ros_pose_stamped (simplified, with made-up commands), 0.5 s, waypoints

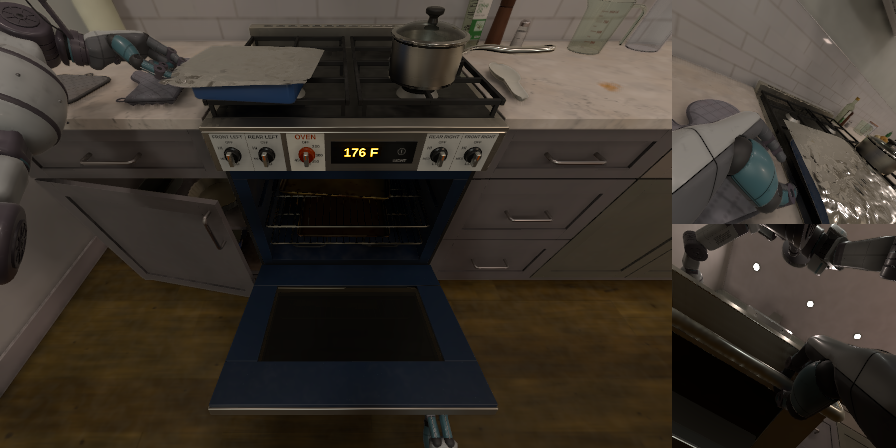R 376 -265 338, 100 1 5, -5 -1 100, 0, tips 23 54 151, 34 67 153, 7 58 150. L 960 387 985, -13 -88 -46, -99 13 3, 23, tips 21 -28 153, 22 -88 155, 9 -54 93. Base. Head 0 49. Camera 259 0 1215, 66 0 -75, 0 -100 0
right_pose: {position: {x: 0.3761, y: -0.2648, z: 0.3384}, orientation: {x: 0.486, y: 0.488, z: 0.518, w: 0.508}}
right_gripper: {position: 0.0000}
right_thumb: {thumb_x: 0.0234, thumb_y: 0.0536, thumb_z: 0.1511}
right_index: {index_x: 0.0341, index_y: 0.0667, index_z: 0.1535}
right_middle: {middle_x: 0.0070, middle_y: 0.0575, middle_z: 0.1503}
left_pose: {position: {x: 0.9598, y: 0.3874, z: 0.9847}, orientation: {x: 0.568, y: -0.640, z: 0.331, w: 0.398}}
left_gripper: {position: 0.0228}
left_thumb: {thumb_x: 0.0211, thumb_y: -0.0279, thumb_z: 0.1526}
left_index: {index_x: 0.0225, index_y: -0.0883, index_z: 0.1545}
left_middle: {middle_x: 0.0089, middle_y: -0.0540, middle_z: 0.0927}
base: {forward: 0.0000, left: 0.0000, turn_left: 0.000}
head: {pan: 0.000, tilt: 0.849}

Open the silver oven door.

right_pose: {position: {x: 0.3763, y: -0.2647, z: 0.3384}, orientation: {x: 0.487, y: 0.489, z: 0.515, w: 0.508}}
right_thumb: {thumb_x: 0.0228, thumb_y: 0.0504, thumb_z: 0.1513}
right_index: {index_x: 0.0342, index_y: 0.0690, index_z: 0.1536}
right_middle: {middle_x: 0.0068, middle_y: 0.0598, middle_z: 0.1505}
left_pose: {position: {x: 0.9597, y: 0.3875, z: 0.9847}, orientation: {x: 0.568, y: -0.640, z: 0.331, w: 0.398}}
left_gripper: {position: 0.0231}
left_thumb: {thumb_x: 0.0212, thumb_y: -0.0277, thumb_z: 0.1527}
left_index: {index_x: 0.0224, index_y: -0.0881, index_z: 0.1545}
left_middle: {middle_x: 0.0089, middle_y: -0.0540, middle_z: 0.0928}
base: {forward: -0.0002, left: 0.0000, turn_left: 0.000}
